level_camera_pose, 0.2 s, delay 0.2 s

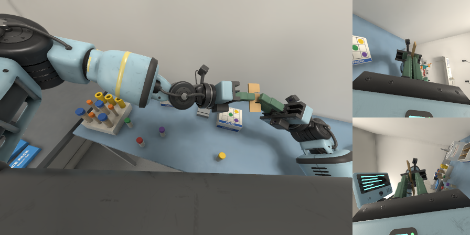R 252 269 241, -87 -37 32, -18 86 48, 22. L 215 260 242, 98 15 10, 18 -86 -47, 2. Base. Head 1 57. Camera 496, 0 84 55, 100 0 0
R563567310413463532482586548022 L554565310598515510518414453002 B500500500 E500500

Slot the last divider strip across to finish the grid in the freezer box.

R565570311410468530486585551022 L546564316598517511520414453000
